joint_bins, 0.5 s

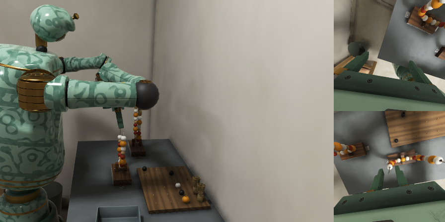R joints 99 12 -85 119 123 -123 155, 380 0 207, 19 -3 -98, -12 -99 0, 32. L joints 81 80 -63 133 135 -121 95, 360 333 214, 0 -1 -100, 1 -100 1, 110. Torso joints 275. Base. Camera 123 -1173 583, 35 90 -25, 94 -35 6

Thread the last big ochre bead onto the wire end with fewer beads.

138 129 131 127 139 129 127 88 128 128 128 128 128 128 128 255 128 128 128 128
